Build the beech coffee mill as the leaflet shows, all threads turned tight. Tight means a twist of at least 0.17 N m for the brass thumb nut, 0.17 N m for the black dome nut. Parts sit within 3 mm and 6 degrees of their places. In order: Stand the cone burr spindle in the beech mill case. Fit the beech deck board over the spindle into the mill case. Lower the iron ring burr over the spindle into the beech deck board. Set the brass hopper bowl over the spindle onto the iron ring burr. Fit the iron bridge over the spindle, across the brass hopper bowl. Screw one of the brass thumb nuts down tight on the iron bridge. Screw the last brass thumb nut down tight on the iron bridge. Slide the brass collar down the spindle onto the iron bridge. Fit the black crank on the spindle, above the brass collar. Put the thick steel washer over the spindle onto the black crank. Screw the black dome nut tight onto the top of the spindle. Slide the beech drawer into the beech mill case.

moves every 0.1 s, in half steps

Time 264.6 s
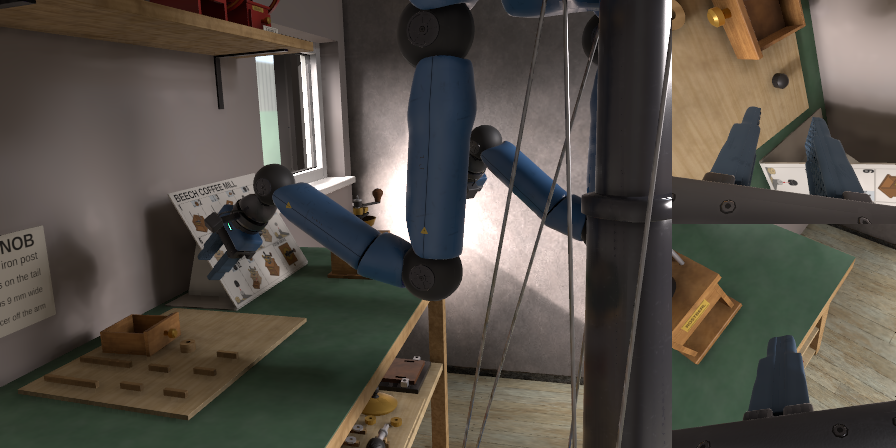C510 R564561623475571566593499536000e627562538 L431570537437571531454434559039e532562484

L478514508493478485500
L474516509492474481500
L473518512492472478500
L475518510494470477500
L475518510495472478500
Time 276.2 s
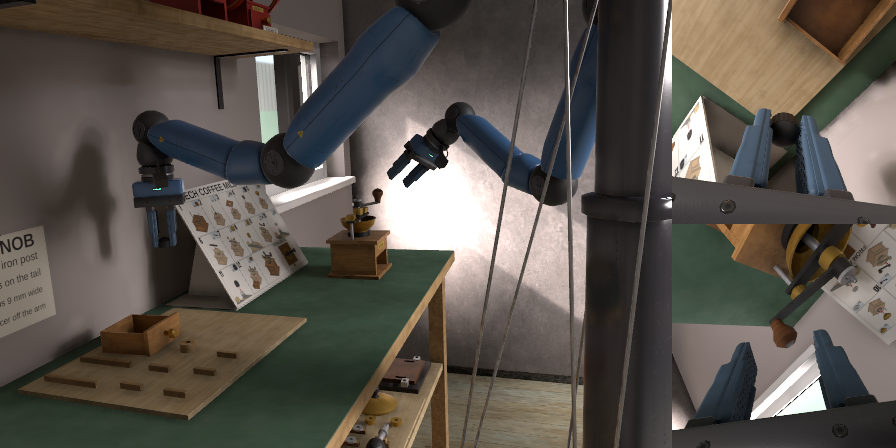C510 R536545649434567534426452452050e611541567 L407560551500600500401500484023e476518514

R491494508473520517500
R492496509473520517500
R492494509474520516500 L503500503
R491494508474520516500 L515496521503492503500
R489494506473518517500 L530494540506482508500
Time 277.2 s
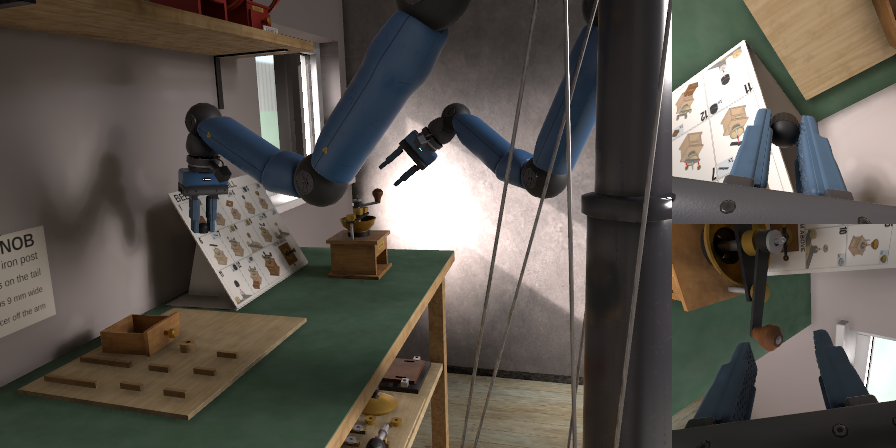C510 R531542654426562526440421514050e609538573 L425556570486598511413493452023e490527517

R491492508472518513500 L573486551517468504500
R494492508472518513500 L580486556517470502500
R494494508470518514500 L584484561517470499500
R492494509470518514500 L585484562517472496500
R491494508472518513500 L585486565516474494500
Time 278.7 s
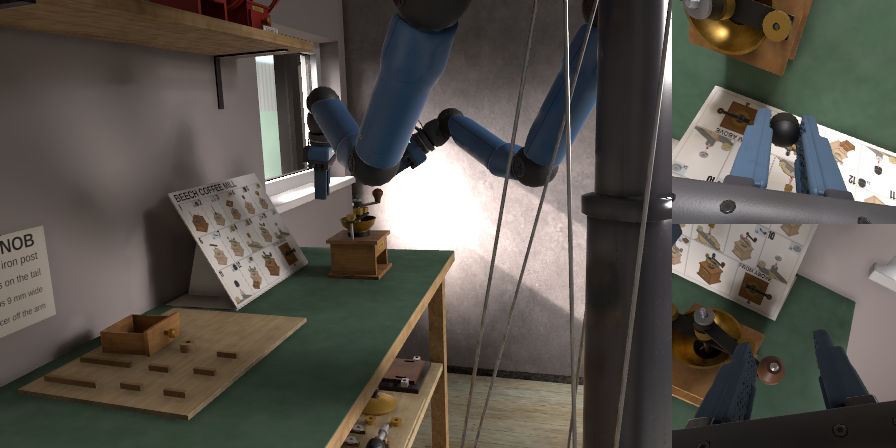C510 R525541660417553514491462592050e606533582 L488549624494598518482517403023e515522542

R498508501468516508500 L554496546490468488500
R500506500468516508500 L553496542488468489500
R502508499468514508500 L556494537485468491500
R502508499469514507500 L554494531484470493500
R500504500475512505500 L546494522488474495500
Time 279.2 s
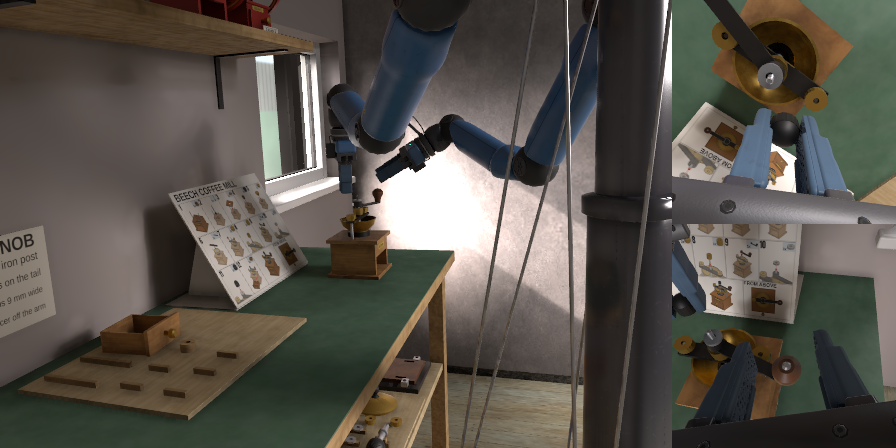C510 R525543660414551510506491599050e607533583 L503548635499600503512503401023e519508555

R500502500484508503500 L536494512492482496500
L521496506496492498500
hold
hold
L499498498500500500500
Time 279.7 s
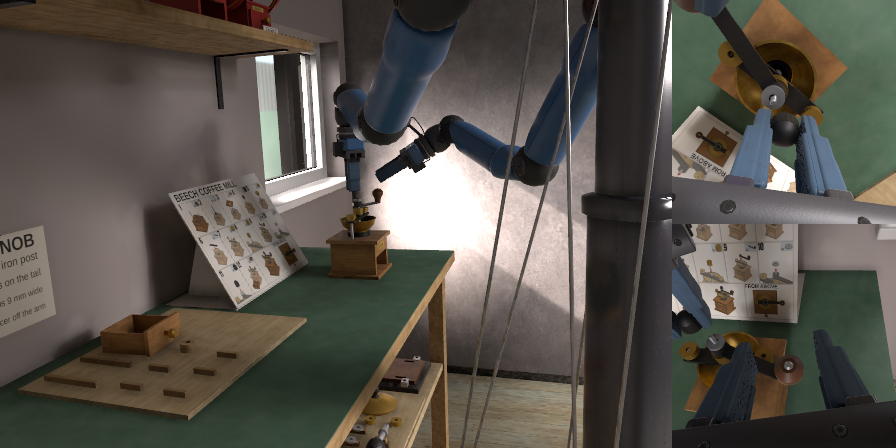C510 R524543660414551510509496600050e607532583 L507548636500600500518500402023e521504559

hold
hold
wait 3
R500500500496502501500
R500502500491504502500
hold
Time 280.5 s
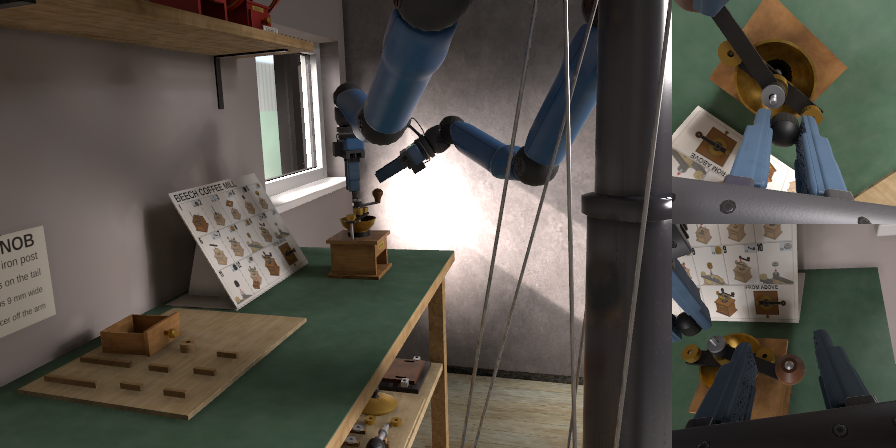C510 R524543660414550509510500599050e607532584 L507548636500600500518500402023e521504559

hold
hold
R494520499
R487540500
R486544499
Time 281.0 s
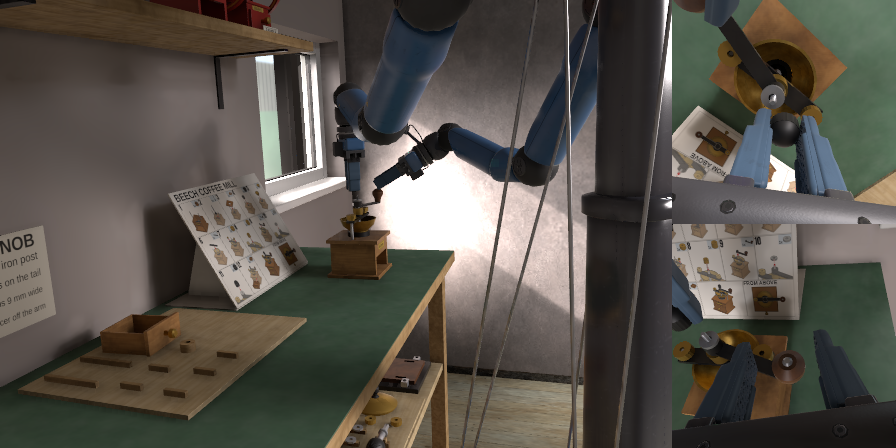C510 R523549660414550509510500599050e607532583 L507548636500600500518500402023e521504559

R487540500
R490534500
R492526499
hold
R500502500
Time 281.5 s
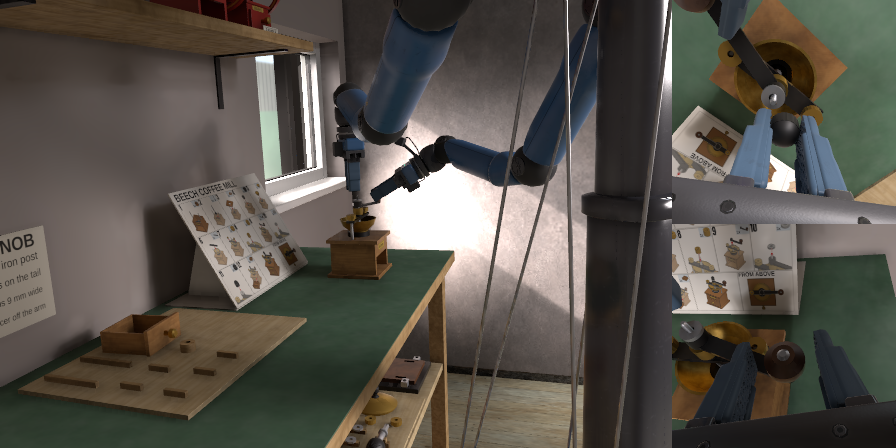C510 R521556660414550509510500599050e606532583 L507548636500600500518500402023e521504559

hold
R502500499498500501476
hold
hold
hold
hold
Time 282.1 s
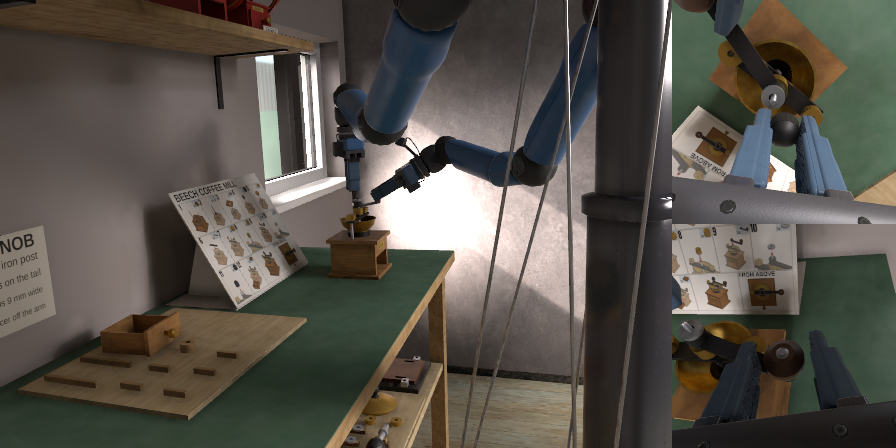C510 R521556660414550509510500599036e606532583 L507548636500600500518500402023e521504559

hold
hold
hold
R500498500500500500494
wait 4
R494498502500494500500
R490496503500488500500
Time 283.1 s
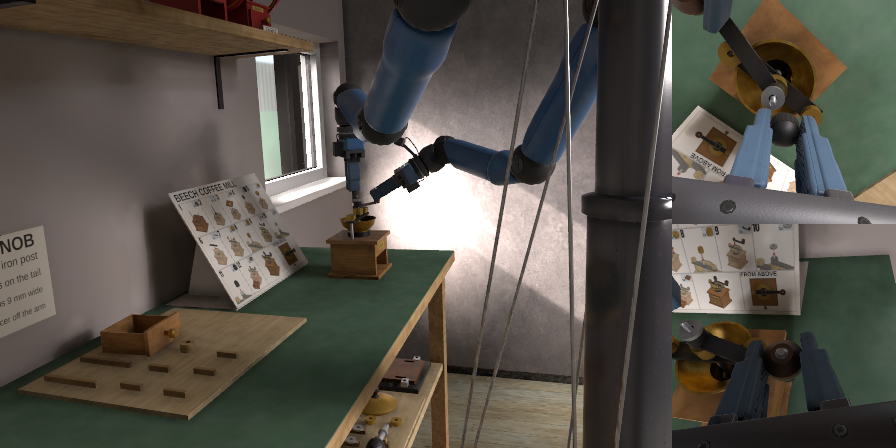C510 R520556660414550506507500600029e605532584 L507548636500600500518500402023e521504559

R488496505501484502500
R488496507501484502500
R488494505500484500500
R488494505500486500500
R488496505500486500500
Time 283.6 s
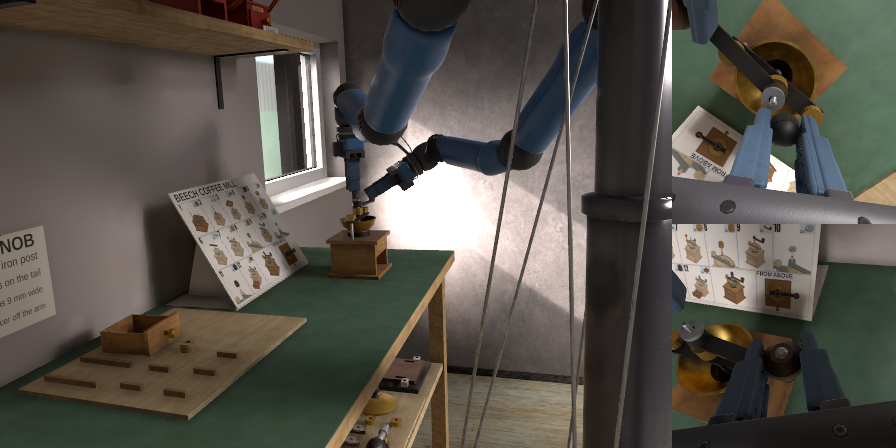C510 R517555662414550493491499600029e602524593 L507548636500600500518500402023e521504559

R488496505500486500500
R488496505498486501500
R490498503498488501500
R494498502500492500500
hold
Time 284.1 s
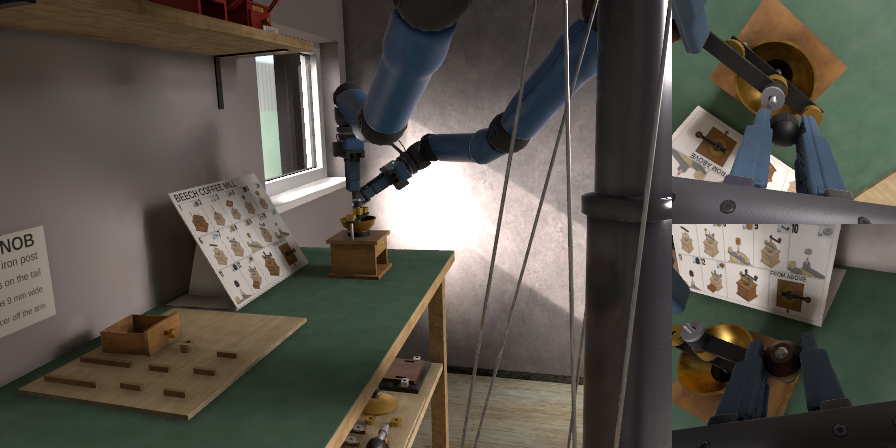C510 R514555663415550483480500598029e598515601 L507548636500600500518500402023e521504558

R500498500
hold
L501500502
L505502509501500507500
L507502515504500515500
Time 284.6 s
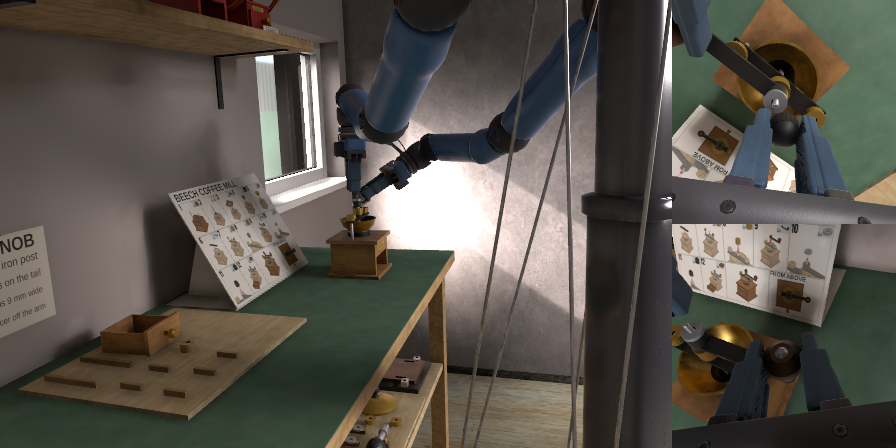C510 R514555663415550483480499598029e598515601 L507548637496600501518501402023e522503559

L508502516506500516500
L509502514503500513500
L505506509
L503510503501500502500
L500514500
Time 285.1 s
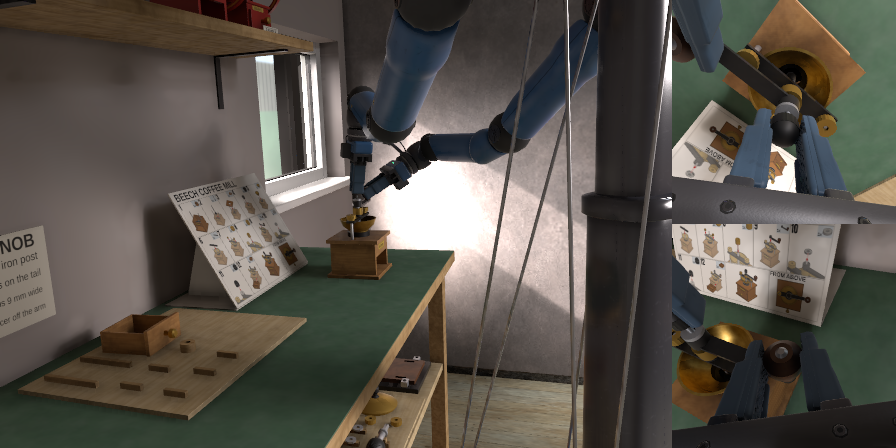C510 R514555663415550483480500598029e598515601 L509550640489599503518505402023e525503560

L499516498
L499514498
L499516498
L499518498
L499518498
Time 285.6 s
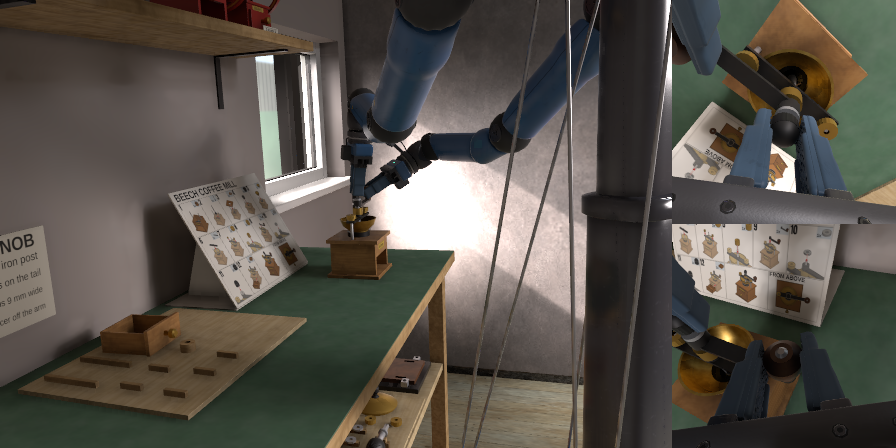C510 R514554662415550484481499598029e598515601 L509551640489599504518506402023e525503559

hold
hold
L500506500500500500500
L500498500
L500494500500500497500
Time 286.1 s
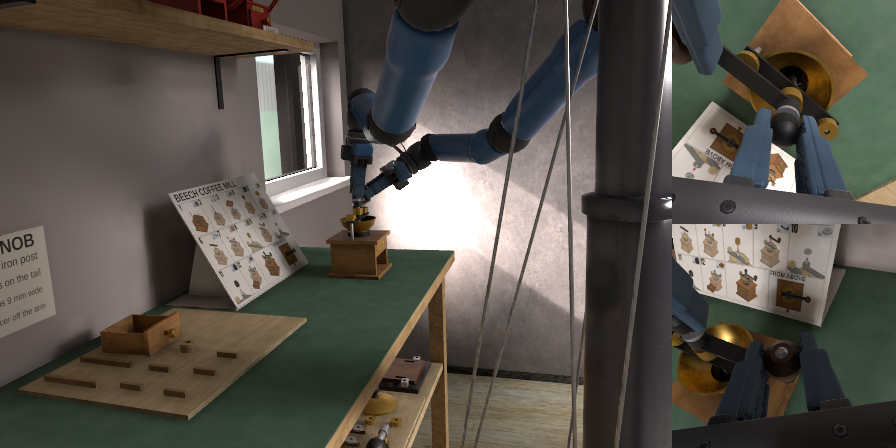C510 R514555663415550483480500598029e598515601 L509551640489599504518506402023e526504559

L502492499498500494500
L502492496497500490500
L502490496497500490500
L502492499498498491500
L500496500496498493500
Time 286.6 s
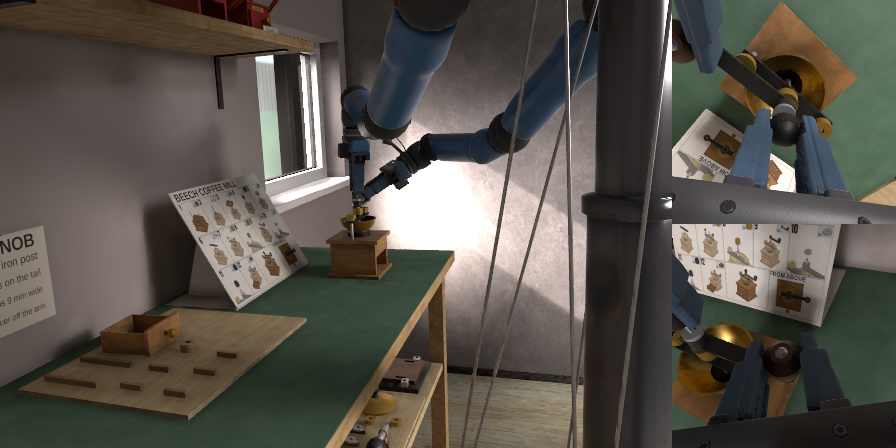C510 R514555663415550483480499598029e598515601 L509549639497600501519502402023e523501560

L500496500498500494500
L500496500499500496500
L500498497500500497500
hold
hold
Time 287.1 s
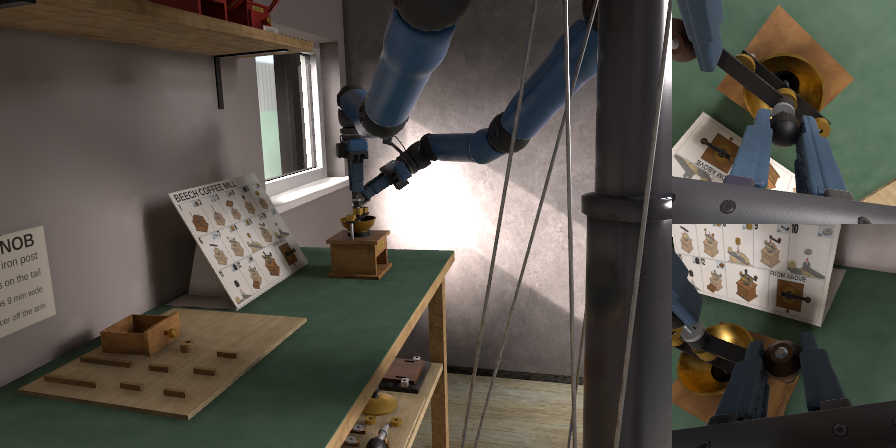C510 R514555663415550483480499598029e598515601 L509549639500600500519500402023e522500561

hold
L501508502
L500518500
L500520500
L500520500
hold
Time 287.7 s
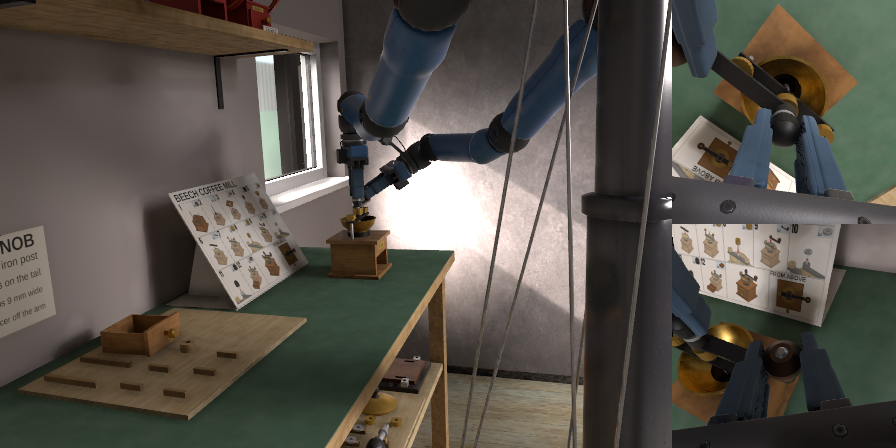C510 R514555663415550483480500598029e598515601 L509553639500600500519500402023e522500561

L500504500
hold
hold
L500502500500546500500
L500500500500592500500
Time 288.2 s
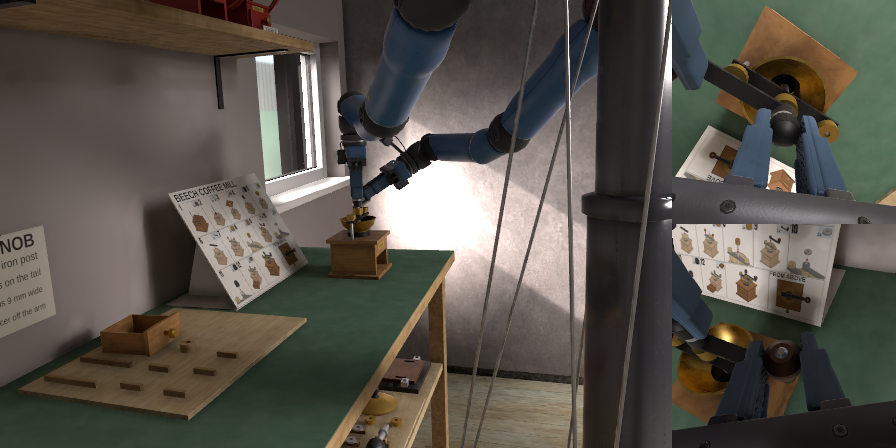C510 R514555663415550483480500598029e598515601 L509553639500600500495500400023e522500561

L500500500500606500500
L500500500500606500500
L500500500500608500500
L500500500500608500500
L500500500500608500500
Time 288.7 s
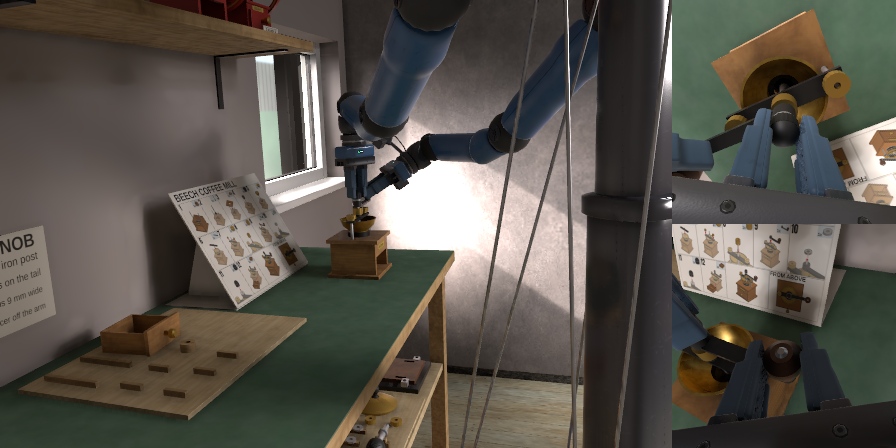C510 R514555663415550483480500598029e598515601 L509553639500600500412500452023e522500561

L500500500501608502500
L500500500501606502500
L500500500500606500500
L498500501500608500500
L498500501501608502500
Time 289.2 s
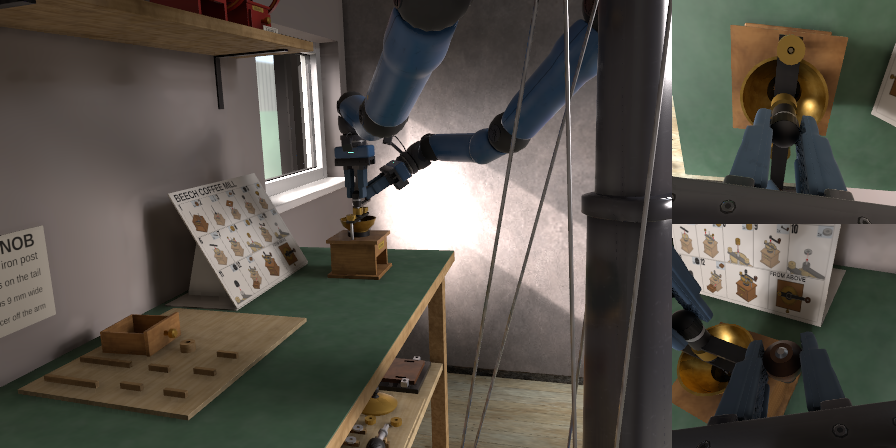C510 R514555663415550483480499598029e598515601 L509553639501600500413501550023e522500561

L498500501501608502500
L498500501501608502500
L501500502501608502500
L501500502501608502500
L500500503501608502500
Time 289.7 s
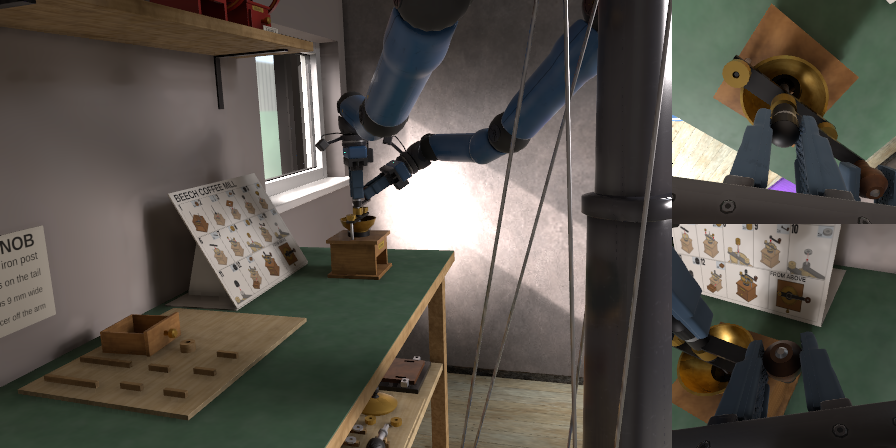C510 R514555663415550483480499598029e598515601 L509553639500600500498500600023e522500561

L500500503501606502500
L500500503501606502500
L501500502501608502500
L501500502501608502500
L501500502500600500500
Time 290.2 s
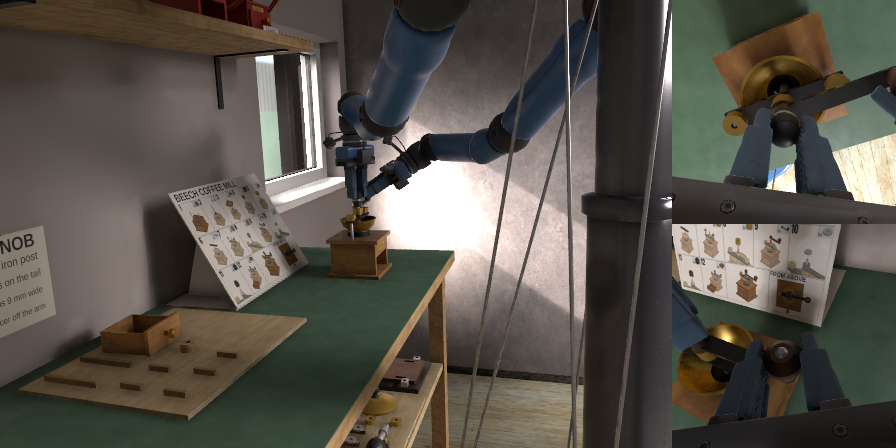C510 R514555663415550483480499598029e598515601 L509553639500600500584500555023e522500561

L501500502502562499500
L501500502502522499500
hold
hold
L501500502500500500510
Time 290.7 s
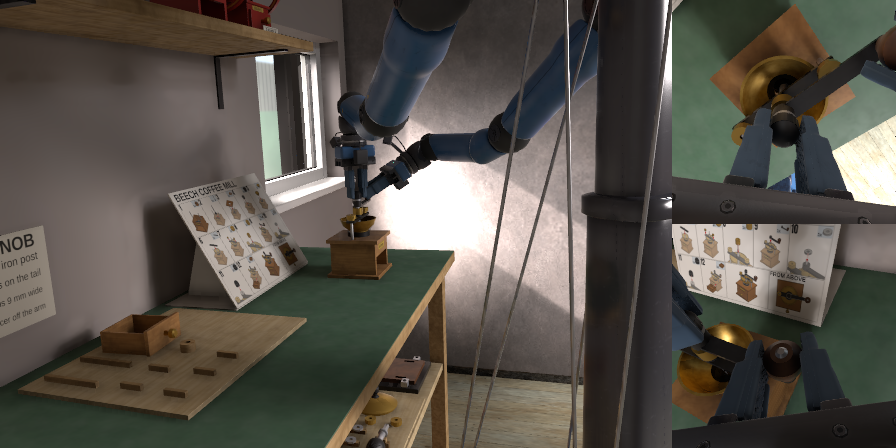C510 R514555663415550483480499598029e598515601 L509553639500600500593500538023e522500561

L501500502500500500508
hold
hold
L500500500500490500500
L499500498500452500500
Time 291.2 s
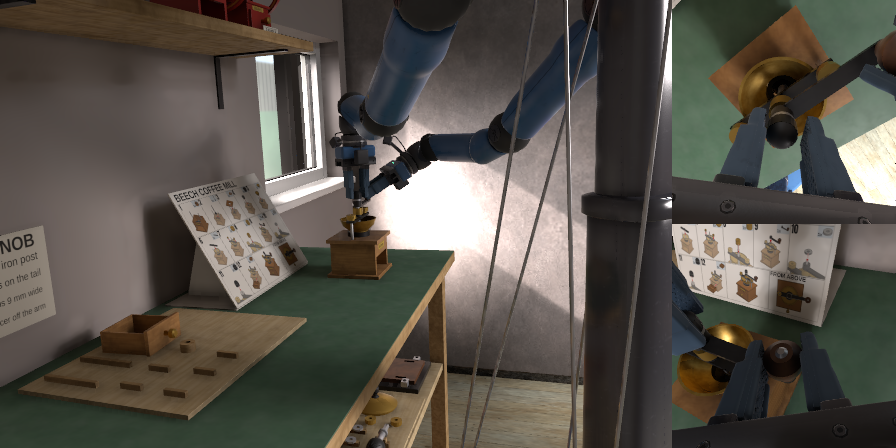C510 R514555663415550483480500598029e598515601 L509553640500600500589500545031e522500561

L499500498500414500500
L502500499500396500500
L502500499500392500500
L500500500500392500500
L500498500500392500500
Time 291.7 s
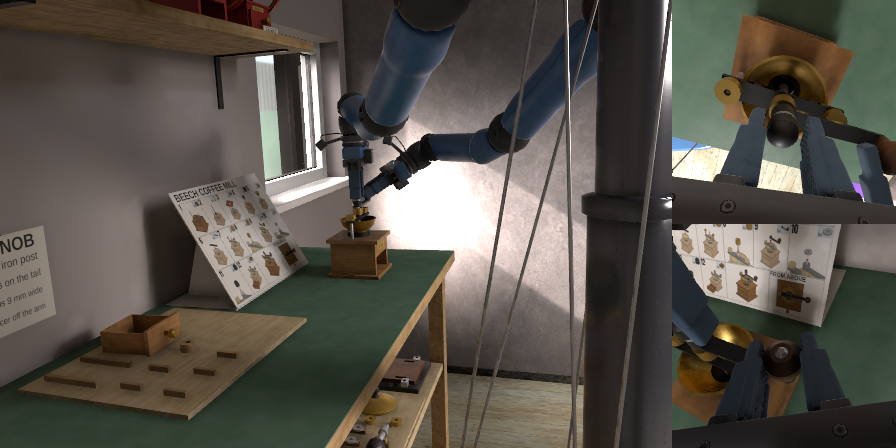C510 R514555663415550483480500598029e598515601 L509554640500600500512500599031e522500561

L500498500501394502500
L500500500500394500500
L502500499502392499500
L500498500500392500500
L502500499500392500500
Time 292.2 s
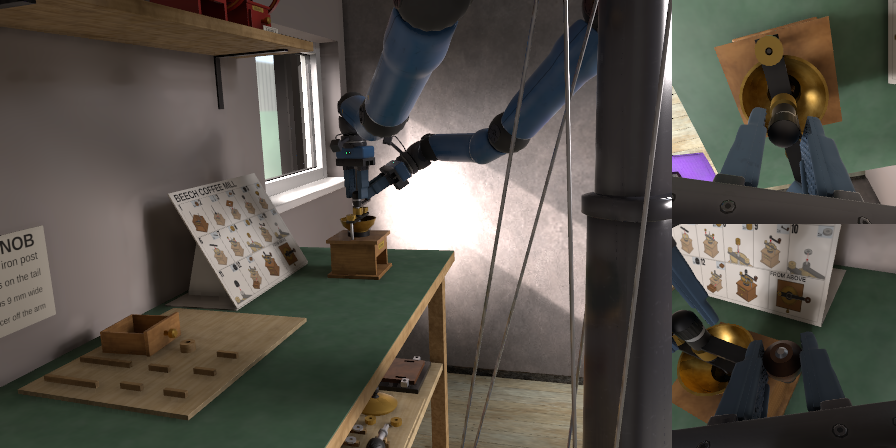C510 R514555663415550483480500598029e598515601 L509553640500600500421500562031e522500561

L500498500500392500500
L499500498500392500500
L500498500500392500500
L502500499502392499500
L500500500502392499500
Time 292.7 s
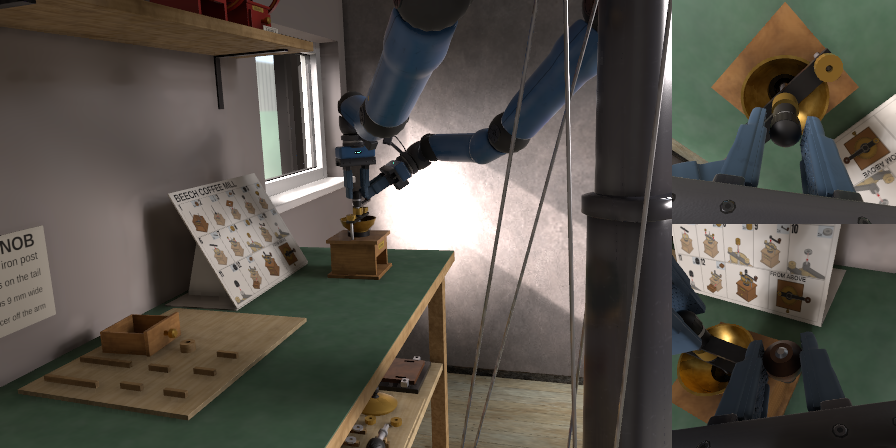C510 R514555663415550483480500598029e598515601 L509554640500600500407500464031e522500561

L499500498500392500500
L500498500500392500500
L500498500500392500500
L500498500500392500500
L500500500502392499500
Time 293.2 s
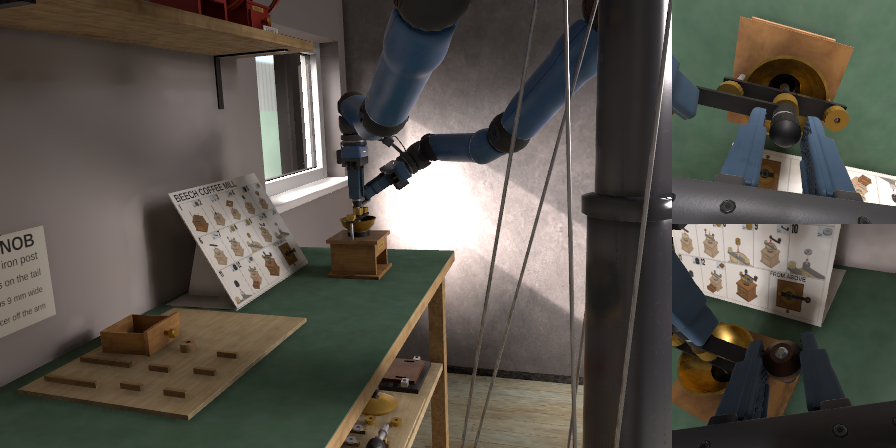C510 R514555663415550483480500598029e598515601 L509553640500600500483500401031e522500561

L502500499502392499500
L502500499500392500500
L500498500500394500500
L500498500500394500500
L500500500500392500500
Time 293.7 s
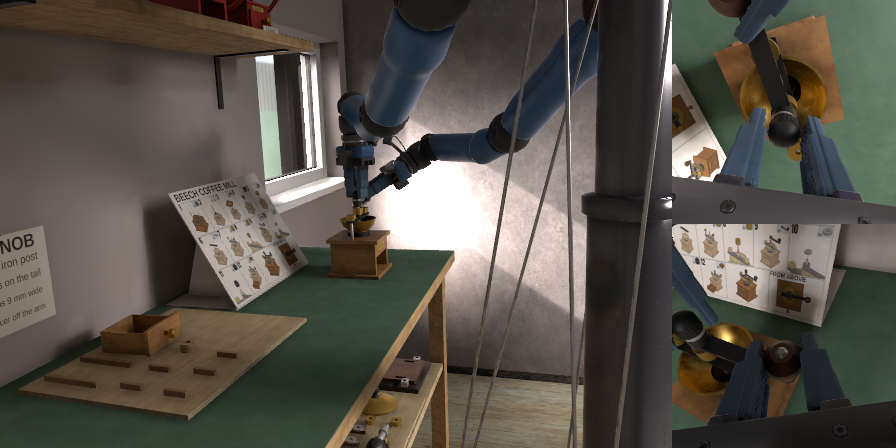C510 R514555663415550483480500598029e598515601 L509553640500600500575500434031e522500561

L500500500500392500500
L500500500500400500500
L500498500500438500500
L500498500500478500500
hold
